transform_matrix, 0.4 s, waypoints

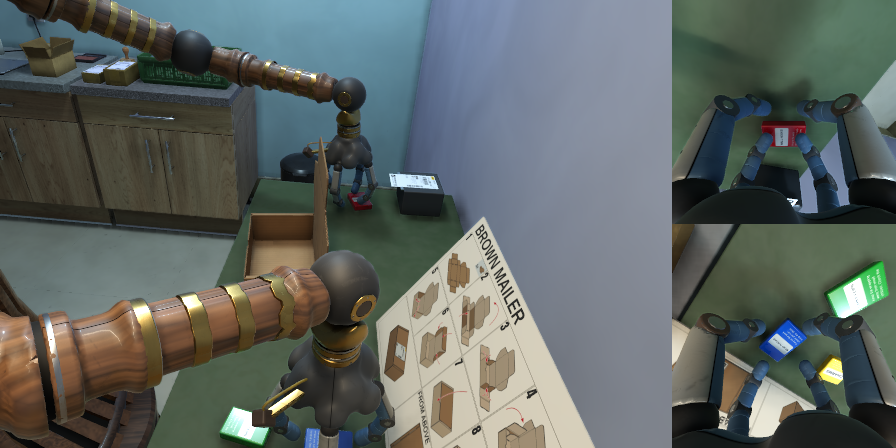R 709 -430 839, 0 0 -100, 18 98 0, 78, tips 0 -49 179, 48 0 179, 0 48 179, -48 0 179. L 850 267 833, 7 1 -100, -80 60 -5, 58, tips 0 39 179, 38 0 179, 0 -39 178, -39 0 178. Base. Camera 631 -798 1453, 15 82 -55, 99 -13 6
right matrix: -0.983 0.182 -0.003 0.709 0.182 0.983 0.003 -0.430 0.004 0.002 -1.000 0.839; gripper: 0.078; thumb: 0.000 -0.049 0.179; index: 0.048 0.000 0.179; middle: 0.000 0.048 0.179; ring: -0.048 0.000 0.179
left matrix: -0.598 -0.798 0.070 0.850 -0.800 0.600 0.010 0.267 -0.050 -0.050 -0.997 0.833; gripper: 0.058; thumb: 0.000 0.039 0.179; index: 0.038 0.000 0.179; middle: 0.000 -0.039 0.178; ring: -0.039 0.000 0.178
base: 0.000 0.000 0.000

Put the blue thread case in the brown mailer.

right matrix: -0.983 0.185 -0.001 0.709 0.185 0.983 0.001 -0.430 0.001 0.001 -1.000 0.819; index: 0.049 0.000 0.179; middle: 0.000 0.049 0.179; ring: -0.049 0.000 0.179
left matrix: -0.599 -0.799 0.052 0.802 -0.800 0.601 0.007 0.268 -0.037 -0.037 -0.999 0.827; thumb: 0.000 0.040 0.179; middle: -0.001 -0.039 0.179; ring: -0.038 -0.001 0.179
